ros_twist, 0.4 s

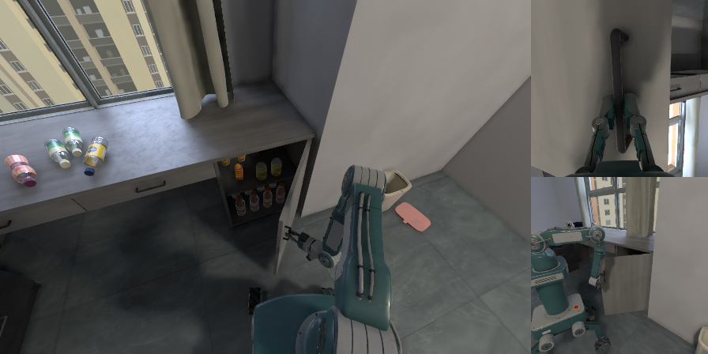R 429 49 161, 62 69 -37, -74 67 1, 8. Base. Head 0 50. Camera 19 155 1040, 64 0 -77, 0 -100 0

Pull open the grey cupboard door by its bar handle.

twist: {linear: {x: -0.047, y: -0.281, z: -0.002}, angular: {x: -0.02, y: 0.00, z: 0.38}}
gripper: {position: 0.000}
cmd_vel: {linear: {x: 0.000, y: 0.000}, angular: {z: 0.000}}
head: {pan: 0.00, tilt: 0.00}
